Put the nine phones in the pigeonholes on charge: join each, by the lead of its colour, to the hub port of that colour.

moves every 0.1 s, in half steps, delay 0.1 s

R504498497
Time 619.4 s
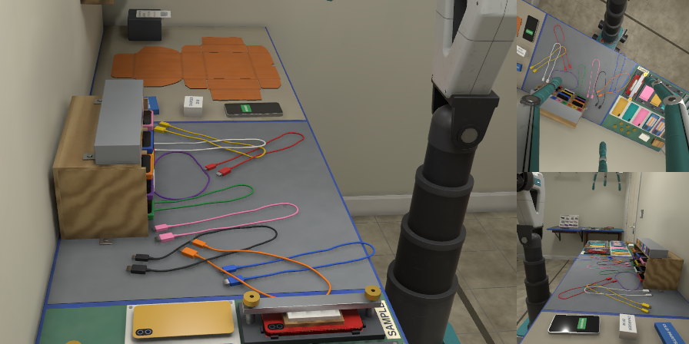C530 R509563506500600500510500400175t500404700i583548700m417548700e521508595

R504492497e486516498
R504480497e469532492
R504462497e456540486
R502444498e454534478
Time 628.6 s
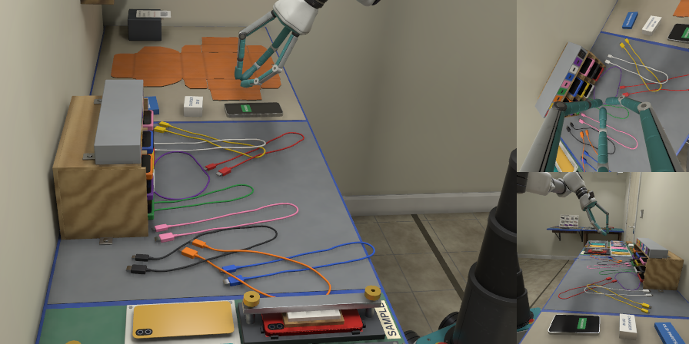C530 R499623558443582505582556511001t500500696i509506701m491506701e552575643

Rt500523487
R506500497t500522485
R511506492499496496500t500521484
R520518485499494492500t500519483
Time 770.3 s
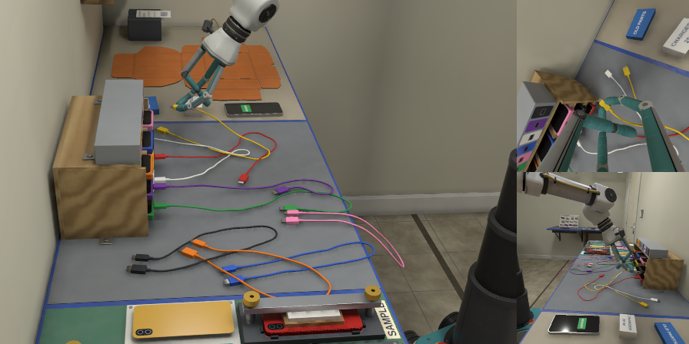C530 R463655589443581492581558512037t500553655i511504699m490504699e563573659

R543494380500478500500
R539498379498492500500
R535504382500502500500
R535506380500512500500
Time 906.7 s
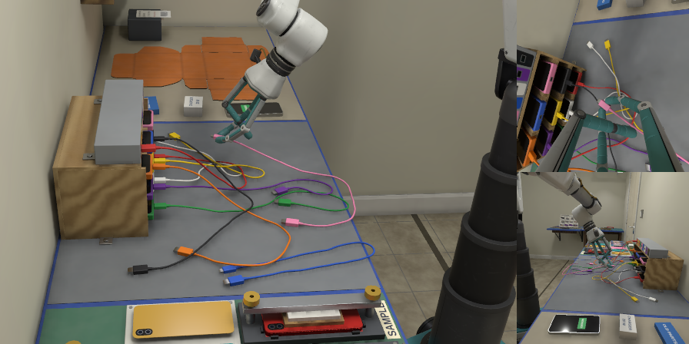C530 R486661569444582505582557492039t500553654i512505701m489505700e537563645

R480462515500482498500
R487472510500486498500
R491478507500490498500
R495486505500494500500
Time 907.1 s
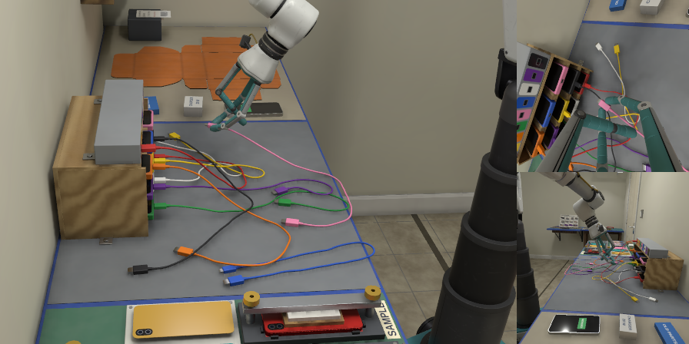C530 R483656571445584499584555501039t500553654i512505701m489505700e541558651

R498490502500496500500
hold
hold
hold
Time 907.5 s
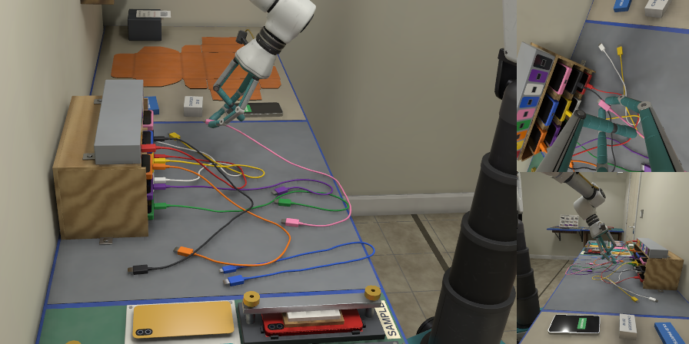C530 R482654572445584498584555503039t500553654i512505701m489505700e542558652

hold
R496496499500498500500
R486494498m502500499
R471492496502496498500
R458490492502494498500i498500499
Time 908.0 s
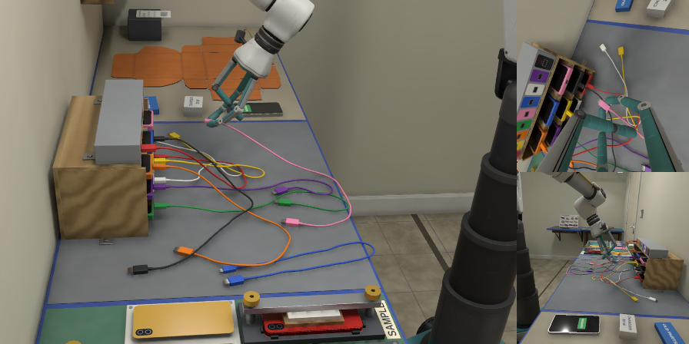C530 R481654572445584498584555503039t500553654i512505701m488505700e542558652

R448488489501492496500
R438486489502492498500e486494484
R434488489502492498500
R433490488502494498500
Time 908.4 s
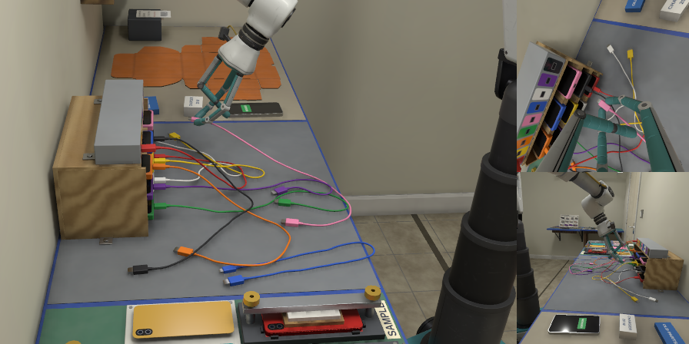C530 R473653570447585497585553507039t500553654i512505700m488505700e540557651

R439492487
R449496485500496500500
R460496488
R470498490
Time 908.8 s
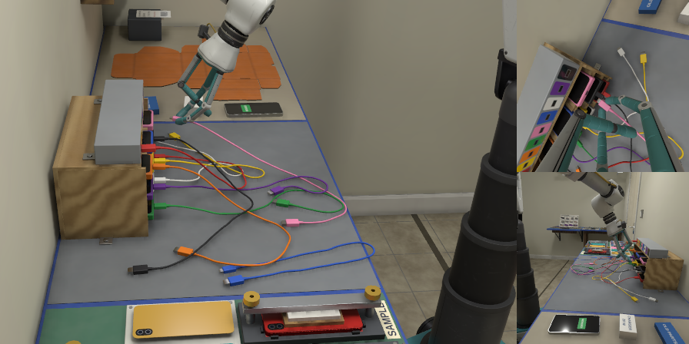C530 R463652569448585496585552509039t500553654i512505700m488505700e537557647

R479498493
R485498496
hold
R497496496
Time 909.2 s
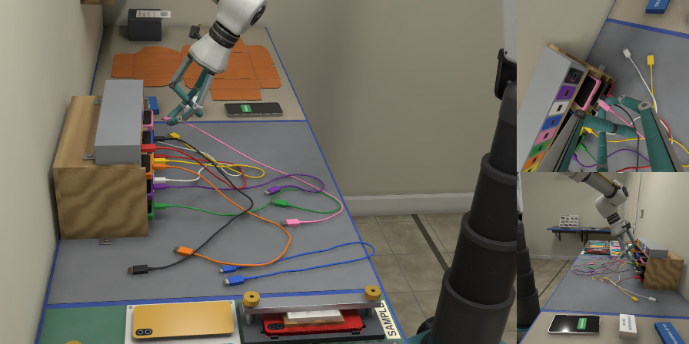C530 R459653568448585495585552510039t500553654i512505700m488505700e536558645

hold
R502496498
hold
hold
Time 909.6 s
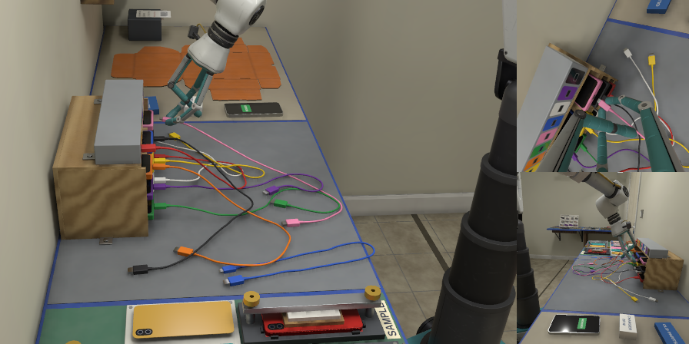C530 R459652567448585495585552510039t500553654i512505700m488505700e536558645

hold
Ri492498498m508499499
Ri489497497m512499498
Ri485496496m515498497
Ri483496495m517498496
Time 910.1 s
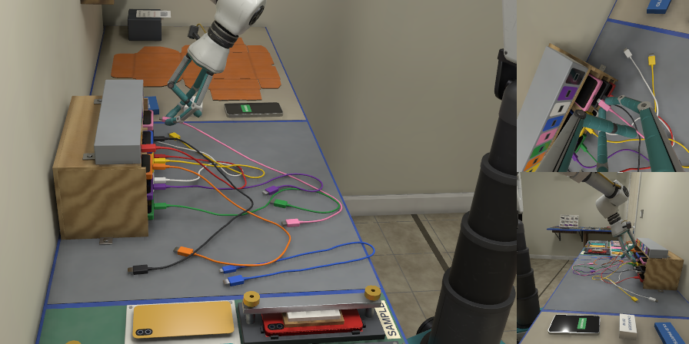C530 R459652567448585495585552510038t500553654i511505700m489505701e536558645

Ri480495493m519498494
Ri478495492m522497492
hold
hold
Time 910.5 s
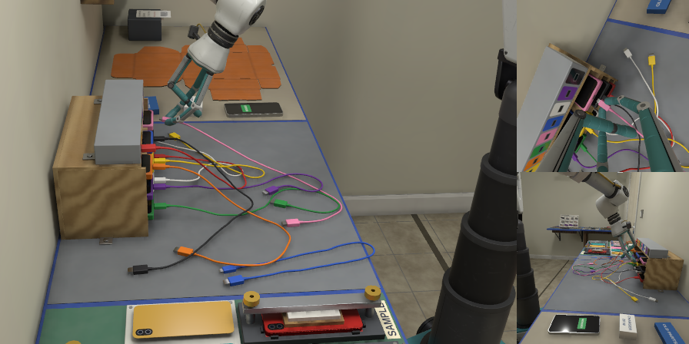C530 R459652567448585495585552510037t500553654i510504701m490504701e536558645

hold
R502498500499498492500
R498496500498496486500
R494496501495494477500
R492494501494492471500
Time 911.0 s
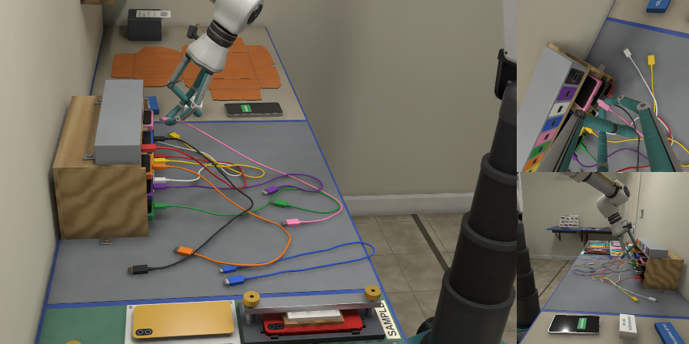C530 R459653568451587494587549510037t500553654i510504701m490504701e535558644

R492494501494492471500
R494494499495492477500
R498496498496494484500
R500496500497496490500
